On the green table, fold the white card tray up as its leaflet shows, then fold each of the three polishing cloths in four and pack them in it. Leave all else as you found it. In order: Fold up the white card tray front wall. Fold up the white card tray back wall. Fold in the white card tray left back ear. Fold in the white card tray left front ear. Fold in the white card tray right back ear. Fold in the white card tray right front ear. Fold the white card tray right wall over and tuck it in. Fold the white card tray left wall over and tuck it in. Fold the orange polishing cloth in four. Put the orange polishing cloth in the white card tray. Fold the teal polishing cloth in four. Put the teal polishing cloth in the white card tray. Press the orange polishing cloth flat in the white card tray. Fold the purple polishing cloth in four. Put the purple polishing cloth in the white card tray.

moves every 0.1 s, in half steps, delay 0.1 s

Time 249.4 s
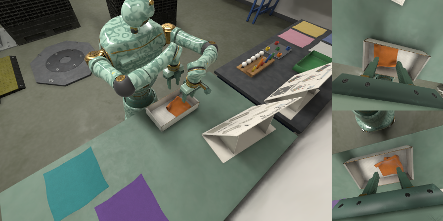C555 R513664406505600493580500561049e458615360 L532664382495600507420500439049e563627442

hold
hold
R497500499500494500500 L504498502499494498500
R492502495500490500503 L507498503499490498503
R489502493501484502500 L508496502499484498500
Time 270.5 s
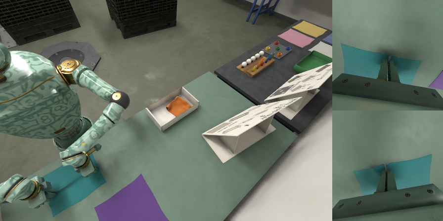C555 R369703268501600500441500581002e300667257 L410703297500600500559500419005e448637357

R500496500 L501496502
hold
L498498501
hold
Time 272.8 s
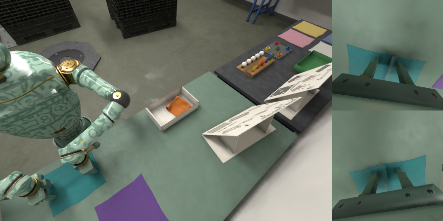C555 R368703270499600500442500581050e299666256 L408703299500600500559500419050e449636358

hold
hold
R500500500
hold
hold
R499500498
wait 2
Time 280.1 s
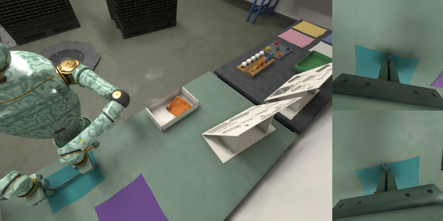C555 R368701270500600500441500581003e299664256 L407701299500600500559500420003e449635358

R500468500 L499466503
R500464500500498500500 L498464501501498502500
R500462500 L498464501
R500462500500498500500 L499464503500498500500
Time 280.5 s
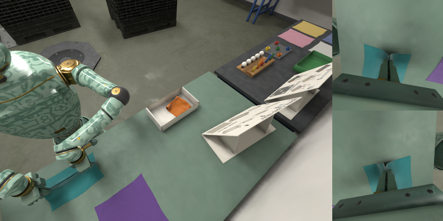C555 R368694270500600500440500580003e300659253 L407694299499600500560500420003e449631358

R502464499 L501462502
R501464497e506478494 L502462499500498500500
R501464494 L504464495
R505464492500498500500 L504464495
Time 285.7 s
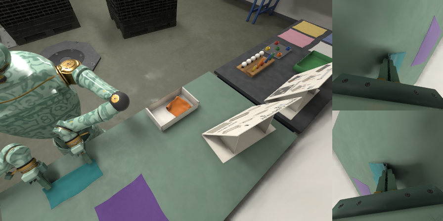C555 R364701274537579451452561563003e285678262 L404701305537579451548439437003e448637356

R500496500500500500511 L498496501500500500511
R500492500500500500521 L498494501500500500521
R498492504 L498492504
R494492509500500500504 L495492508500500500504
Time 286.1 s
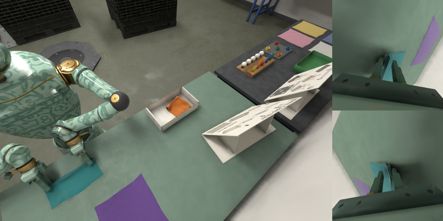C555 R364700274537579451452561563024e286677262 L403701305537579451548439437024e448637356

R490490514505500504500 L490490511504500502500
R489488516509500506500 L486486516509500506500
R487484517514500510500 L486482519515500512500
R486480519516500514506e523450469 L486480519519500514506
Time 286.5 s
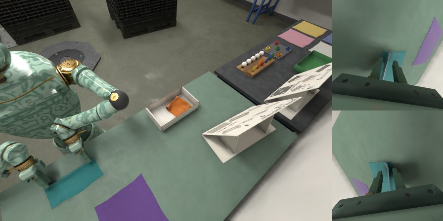C555 R362698277535582455450557565028e287677262 L401698307535582455550443435028e448635356

R490474514521500518500e525424458 L491476513521498518500
R495470503525502520506e522418460 L496470505523498518506
R503464493528502522500 L504464495527500521500
R509462485531500523506 L510462486529500524506
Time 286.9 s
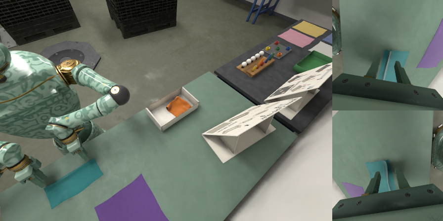C555 R360693279523592469444539573040e292663254 L400692310524592470557462427040e449629359

R519462478530500521500 L518462477527500523500
R524464471527500521506 L522466472526500522506
R525472468523500518500 L525474468523500518500
R525478468521500515504 L525478468522500517504
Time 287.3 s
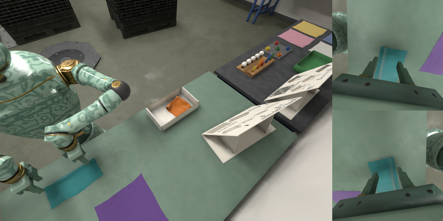C555 R364685274507599490440513579052e296652251 L404685304508599489561487422052e451624361

R520486475516500511500 L518486477516500514500
R514490484509500506500 L512492485509500506500
R506494494504500502500 L506496494504500502500
hold
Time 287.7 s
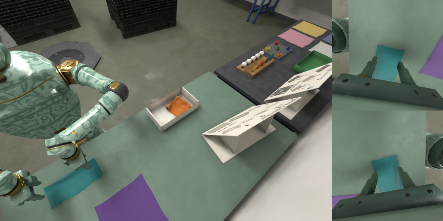C555 R368682269500600500439500579056e301648250 L408682299500600500561500421056e449624359

L500500500
hold
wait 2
R499500503498504501500 L499498498500504500500
R499500506498508501500 L501498494500508500500
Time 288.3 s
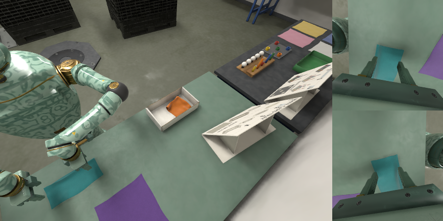C555 R368682269500600500439500580056e301648250 L408683299500600500561500421056e449624358

R496500509500512500500 L502500492500512500500
R495500510500516500500e497502499 L504500491501516502500
R494498513500520500500 L502500489501518502500
R494498516500520500500 L503500486501520502500
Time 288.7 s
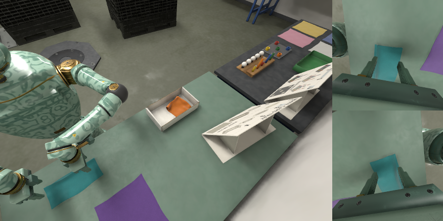C555 R368683271500600500448500585056e301647250 L409683297499600501553502415056e448625357

R494500516500520500500 L505498485501522502500
R495500515500522500500 L505498485499522503500
R495498515500522500500 L503500486499522503500
R494498516500522500500 L503500486501522502500
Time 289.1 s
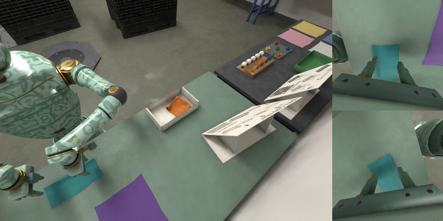C555 R367683274500600500462500593056e300645250 L410683294497600502538503408056e447627355

R494498516500520500500 L502498485501520502500
R495500515500520500500 L502498485501520502500
R495500515500522500500 L503500486500522500500
R494500516500522500500 L505500485498522501500
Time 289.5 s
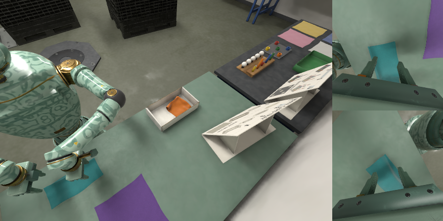C555 R366683277500600500478500597056e300643249 L410683290496600504523504403056e446629353

R494498516500522500500e502498499 L505498485499520503500
R496498517503522501500 L503500486501520502500
R496500517503520501500 L503500486501522502500
R494500516500520500500 L505498485501522502500
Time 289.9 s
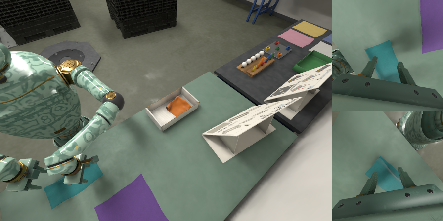C555 R365683280500600501494499600056e300642249 L411683287495600504507505400056e444631350

R495498515500522500500 L503498486501522502500
R497498514500522500500 L503500486501522502500
R500500514500520500500 L503500486501520502500
R504502514500520500500 L501500487499520503500
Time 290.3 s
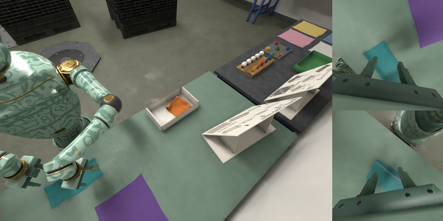C555 R364683283500600500510500599056e301639249 L412683283494600507490506401056e441632348

R509502511500522500500 L499500487499522503500
R512502511500522500500 L496500486501522502500
R514502510500520500500 L491500486499520503500
R515502509500520500500 L488502489499520503500
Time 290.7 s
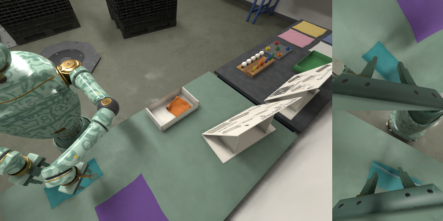C555 R366683286500600500526500597056e303637249 L412683280494599508474506404056e439634345

R515502509500522500500 L486504490500520504500
R515502509500522500500e515502505 L483504487500522504500
R515504509500520500500 L483502487500522504500
R515504509499522498500 L484502489500520504500
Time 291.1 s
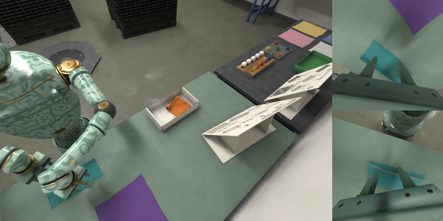C555 R370684287499600500541500591056e307637250 L409684277492599510459505409056e435636341

R515504509499522498500 L484504489500520504500
R515502509500520500500 L485504488500520504500
R515502509500520500500 L485502488500520504500
R515502509500522500500 L484502489500522504500
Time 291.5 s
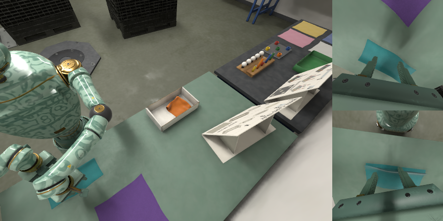C555 R373685289499600500555500583056e311636251 L405685275490599512445504416056e431637338

R515504509500522500500 L483504487500522504500
R515502509499520498500 L484504489500520504500
R515502509499520498500 L484502489500520504500
R515504509500522500500 L484502489499522506500
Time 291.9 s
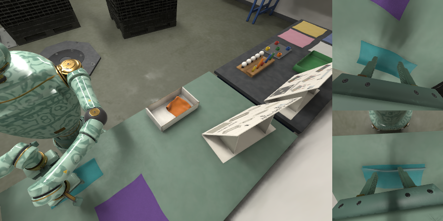C555 R377686291500600500568501573056e315634252 L402686272488598514432503426056e426638335

R514506508500522500500 L485506491500520504500
R515510505500520500500e512510504 L486510492500518504500
R513520499502514499500 L483518499504514507500
R515528493 L484526508508508509500
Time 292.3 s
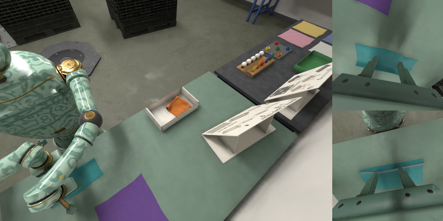C555 R380688292499600500578500562056e318634254 L399688270486598517422500437056e421640332

R512530490 L485530514510502508500
R510530489 L488528515509500506500
R508524490 L490524514508500505500
R505516492 L492516510505500504500
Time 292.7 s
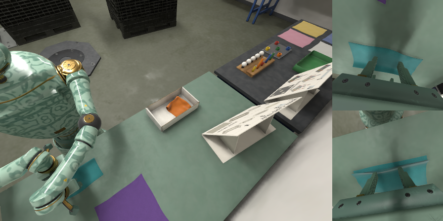C555 R383695290499600501579500561056e319639255 L396694273481595524421500439056e418644331

R502508496 L496508505
R500502500
hold
hold
hold
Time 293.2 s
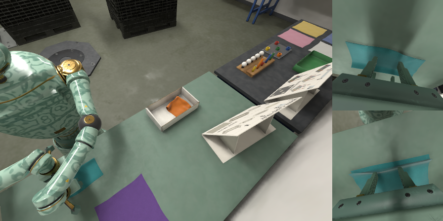C555 R383697289500600501579500561056e319641255 L395696273480595525421500439056e418645331

hold
hold
R499498503
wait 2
R500498500
hold
R502502499 L502502499
R506512494 L505512497
R507518493 L505518497
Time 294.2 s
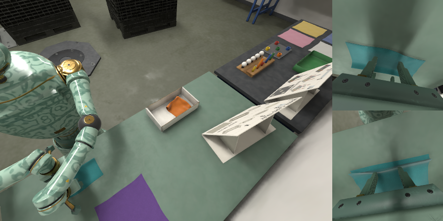C555 R384697289500600501579500561056e319641255 L396696273480595525421500439056e418645331

R503520498 L502518499
R498516504 L498514504500500500500
R494510509 L495512508
R492508510 L494508509
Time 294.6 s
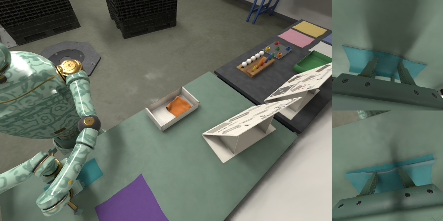C555 R384701288500600501579500561056e319644255 L396700273480595526421500439056e417647331

R494510509 L494506509
R496508505 L494506506
R498504504 L498504504
R498502501 L498502501
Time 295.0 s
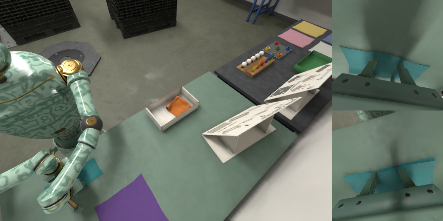C555 R383703290500600501579500561056e319645255 L395702275480595526421500439056e418649332

hold
R498500501
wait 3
R500502500 L499502503
R500504500 L499506503
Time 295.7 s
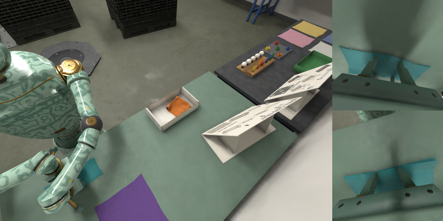C555 R383703290500600501579500561056e319646255 L395702275480595526421500439056e418649332

R501506502 L499508503
R500508500 L498508504
hold
R498506501
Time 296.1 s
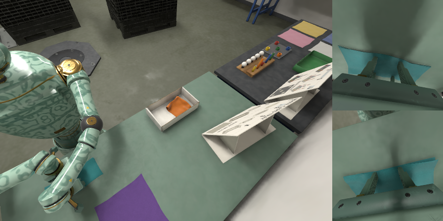C555 R383703290500600500579500561056e319646256 L394703275480595525421500439056e418650332

hold
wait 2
R500506500500500500490 L500506500502500499490
R500506500500500500490 L500506500502500499490
L501506502500500500504
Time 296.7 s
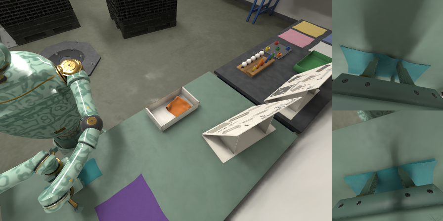C555 R383703290500600500579500561051e319646255 L394703275480595525421500439046e418650332

R498506501500500500503
R498506501500500500496 L499508503500500500490
L499506503502500499490
L501506502503500501490
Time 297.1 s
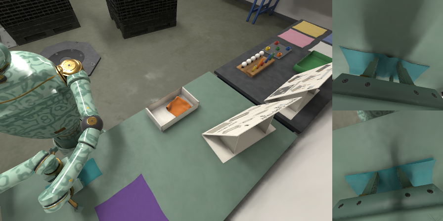C555 R383703290500600500579500561043e319646255 L394703275480595525421499439050e418650332

hold
hold
hold
L499508503500500500503
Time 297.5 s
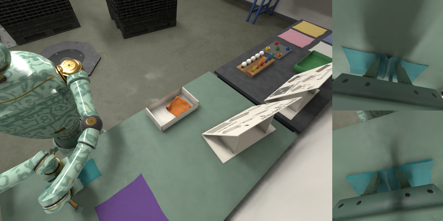C555 R383703290500600500579500561043e319646255 L394703275479594526421500439041e418650332

hold
R500506500501500502492 L501506502500500500492
hold
hold
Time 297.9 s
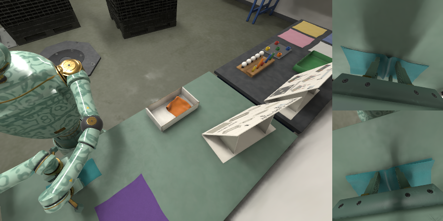C555 R383703290500600500579500561035e319646255 L394703275479594526421499439043e418650332

L498508501502500499503
R500508500500502500495 L500508500502500499495
L501506502
R497506499
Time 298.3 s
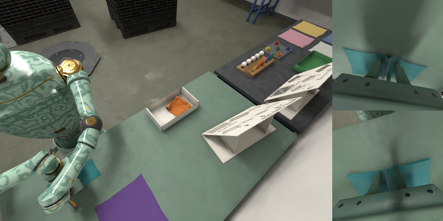C555 R383703290500600500579500561031e319646256 L394703275480594526421500439036e418650332

L501508502
R500506500498500501493 L501508502500500500493
hold
hold
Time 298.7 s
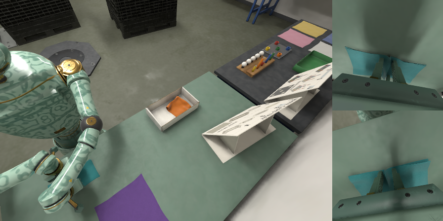C555 R383703290500600500580500561024e319646256 L394703275480594526421500439024e418650332

hold
R497508499500500500494 L501506502502500499494
hold
R497506499501500502500
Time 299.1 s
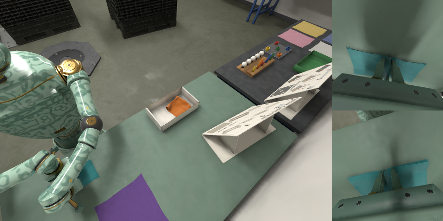C555 R383703290500600500580500561019e319646256 L394703275480594526421500439019e418650332

L498508501
R500508500500500500492 L498508501500500500493
hold
R497508499501500502493 L500506500
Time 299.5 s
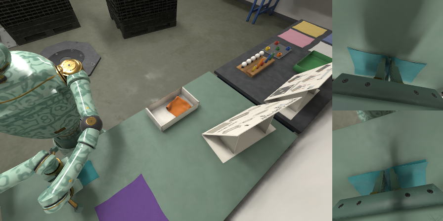C555 R383703290500600500579500561014e319646255 L394703275480594526421500439013e418650332

R500500500500500500493 L500500500
R500502500500500500505
hold
R501500502500500500497
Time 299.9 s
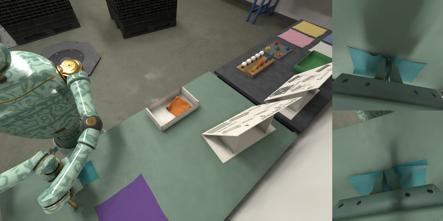C555 R383703290501600500579499561016e319646255 L394703275480594526421500439012e418650332

L500502500
hold
R498500501
hold
R500502500500500500503
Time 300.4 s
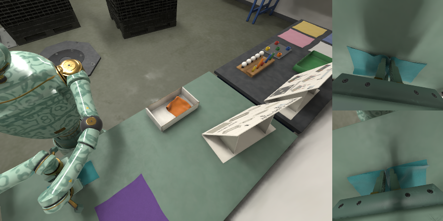C555 R383703290501600500579499561013e319646255 L394702275480594526421500439012e418650332

hold
R498504501 L498504501
hold
L498506501
R500504500
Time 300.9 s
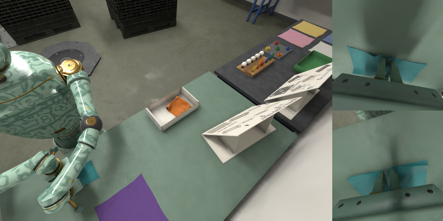C555 R383703290501600500579499561016e319646255 L394703275480594526421500439012e418650332

R500506500500500500492 L499504503500500500494
R498506501500500500492 L499506503500500500494
R498504501 L500506500
hold
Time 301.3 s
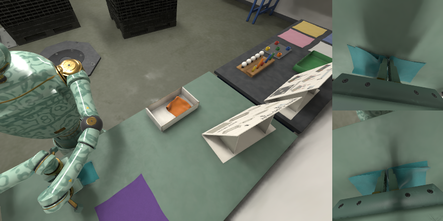C555 R383703290501600500580499561008e319646255 L394703275480594526421500439006e418650332

hold
R498506501 L501506502500500500490
hold
L500504500
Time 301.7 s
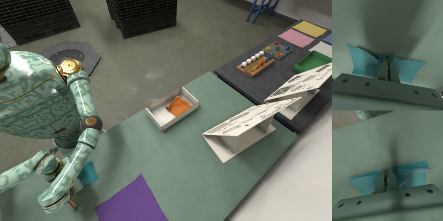C555 R383703290501600500580499561008e319646255 L394703275480594526421500439004e418650332

R498504501
L500506500
hold
hold
R500506500
hold
hold
R498504501
hold
hold
R498506501
L500504500
hold
hold
R498504501 L501506502
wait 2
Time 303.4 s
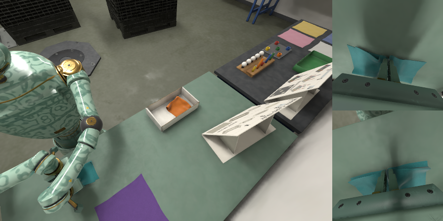C555 R383703290501600500580499561008e319646255 L394703275480594526421500439004e418650332

R498506501
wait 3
R498504501
hold
hold
R498506501 L500504500
hold
hold
L501506502
R498504501
hold
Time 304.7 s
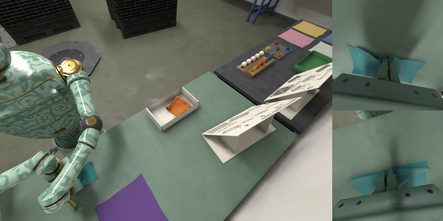C555 R383703290501600500580499561008e319646255 L394703275479594526421499439004e418650332

hold
R498506501
hold
hold
hold
R498504501
hold
hold
R498506501
hold
hold
hold
R498504501
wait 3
L500504500
R498502501 L500502500
R498500501 L500500500
R500498500 L501498502
L501496502
R498496501 L500496500
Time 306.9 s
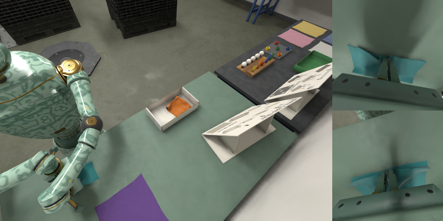C555 R383703290501600500580499561008e319645255 L394702275480594526421500439004e418650332

R498494501 L500496500
L498494501
R501498502
hold
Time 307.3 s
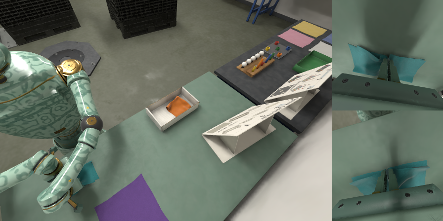C555 R383702290501600500580499561008e319645255 L394701275480594526421500439004e418649332

L500500500
hold
hold
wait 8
R498492501 L500492500
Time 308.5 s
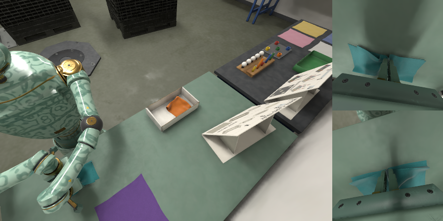C555 R383702290501600500580499561008e319645255 L394701275480594526421500439004e418649332

R498486501 L500486500
R498478501 L499478503
R498472501 L499472503
R500466500 L500468500
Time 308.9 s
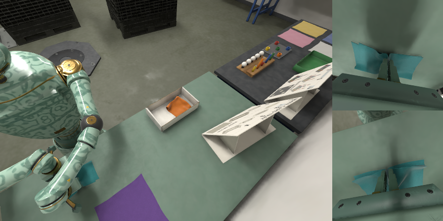C555 R383699290501600500579499561008e319643255 L394698275480594526421500439004e419648332

R500464500 L498464501
R500462500 L498462501
R501462502 L498462501
R499462503 L498462501
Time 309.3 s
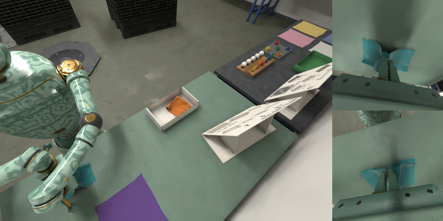C555 R383691290501600500580499561008e319637254 L394690275480594526421500439004e420643331

R498462501 L498462501
R500464500 L500462500
R500464500e504480502 L500464500
R499462503 L498464501
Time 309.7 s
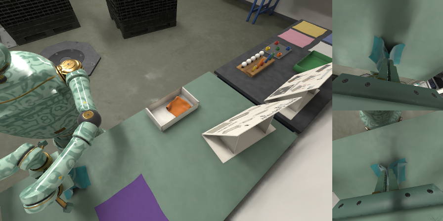C555 R383683290501600500580499561008e319631254 L394682275480594526421500439004e420638331

R498464504 L498462504
R496464505 L497464507
R494464506 L494464506
R494464509 L494464509
